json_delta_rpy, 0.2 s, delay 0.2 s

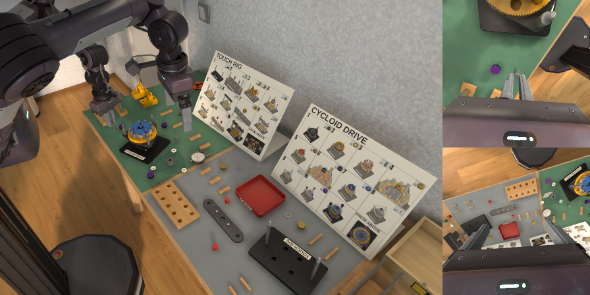R 486 -242 399, 0 0 -100, 0 100 0, 110. L 347 240 78, 0 0 -100, -83 -56 0, 10. Base. Camera 300 -854 869, 33 65 -68, 89 -45 0

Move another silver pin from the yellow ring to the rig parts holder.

{"right": {"position": {"x": -0.6, "y": 0.2, "z": 0.3}}, "left": {"position": {"x": -0.8, "y": 0.0, "z": -10.0}, "grip": 0.00}}
